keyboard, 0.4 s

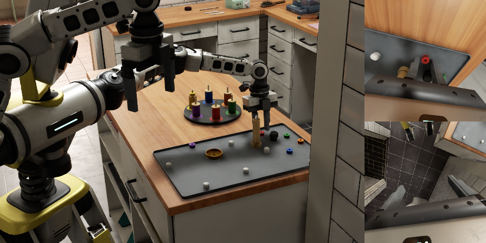R -84 416 1002, 0 100 0, 60 0 80, 110. L 236 816 1621, 5 99 -13, 93 0 36, 30. Base. Camera 848, -2 43 90, 100 5 0

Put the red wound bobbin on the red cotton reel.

L> f10
